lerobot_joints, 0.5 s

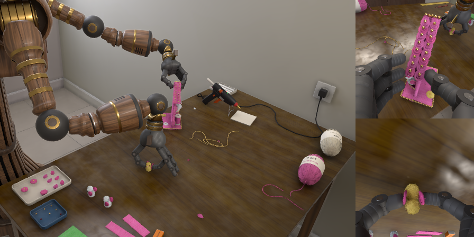R joints 4 44 95 27 -109 36, 420 -556 13, -18 -30 -94, 80 -59 4, 20, tips 0 -22 129, 23 97 134, 0 16 131, -23 97 134. L joints 59 -20 22 57 -77 -1, 663 -207 144, -12 -91 -40, -99 12 2, 27, tips 0 23 144, 23 -21 146, 0 -22 146, -23 -21 146. Torso joints 700. Camera 69 -1421 814, 39 76 -53, 91 -40 9
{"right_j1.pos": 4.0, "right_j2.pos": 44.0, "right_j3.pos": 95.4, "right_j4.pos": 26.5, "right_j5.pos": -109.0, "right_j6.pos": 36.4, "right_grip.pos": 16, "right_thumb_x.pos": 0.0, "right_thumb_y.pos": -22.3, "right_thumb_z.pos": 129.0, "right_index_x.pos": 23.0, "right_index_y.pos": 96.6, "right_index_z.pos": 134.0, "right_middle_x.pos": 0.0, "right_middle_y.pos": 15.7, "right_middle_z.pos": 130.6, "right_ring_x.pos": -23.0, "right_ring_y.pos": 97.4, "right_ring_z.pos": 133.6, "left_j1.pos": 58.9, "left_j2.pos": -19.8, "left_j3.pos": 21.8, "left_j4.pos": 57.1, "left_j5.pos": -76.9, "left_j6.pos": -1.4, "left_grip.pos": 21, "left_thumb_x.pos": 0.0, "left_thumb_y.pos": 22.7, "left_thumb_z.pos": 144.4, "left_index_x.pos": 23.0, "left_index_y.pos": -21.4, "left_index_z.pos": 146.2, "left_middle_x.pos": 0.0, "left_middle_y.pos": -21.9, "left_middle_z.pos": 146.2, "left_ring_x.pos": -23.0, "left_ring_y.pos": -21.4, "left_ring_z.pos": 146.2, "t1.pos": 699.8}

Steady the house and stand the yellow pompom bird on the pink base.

{"right_j1.pos": 3.1, "right_j2.pos": 45.3, "right_j3.pos": 97.4, "right_j4.pos": 27.6, "right_j5.pos": -109.0, "right_j6.pos": 34.6, "right_grip.pos": 13, "right_thumb_x.pos": 0.0, "right_thumb_y.pos": -20.5, "right_thumb_z.pos": 128.4, "right_index_x.pos": 23.0, "right_index_y.pos": 95.5, "right_index_z.pos": 134.7, "right_middle_x.pos": 0.0, "right_middle_y.pos": 13.4, "right_middle_z.pos": 129.9, "right_ring_x.pos": -23.0, "right_ring_y.pos": 96.5, "right_ring_z.pos": 134.3, "left_j1.pos": 58.7, "left_j2.pos": -19.8, "left_j3.pos": 22.1, "left_j4.pos": 57.0, "left_j5.pos": -77.0, "left_j6.pos": -1.2, "left_grip.pos": 21, "left_thumb_x.pos": 0.0, "left_thumb_y.pos": 22.5, "left_thumb_z.pos": 144.1, "left_index_x.pos": 23.0, "left_index_y.pos": -21.5, "left_index_z.pos": 146.3, "left_middle_x.pos": 0.0, "left_middle_y.pos": -21.5, "left_middle_z.pos": 146.3, "left_ring_x.pos": -23.0, "left_ring_y.pos": -21.5, "left_ring_z.pos": 146.3, "t1.pos": 699.9}
